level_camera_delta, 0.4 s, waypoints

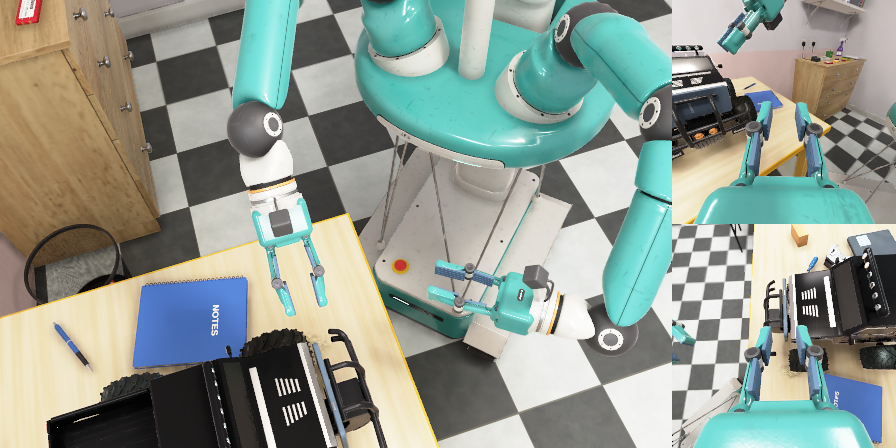R -105 808 403, 21 66 -72, -96 -1 -29, 31. L 86 871 454, -94 0 35, 35 0 94, 30. Camera 1083, -6 84 54, 100 8 0

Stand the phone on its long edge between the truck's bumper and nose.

R495484518501500499539 L500500500500500500500
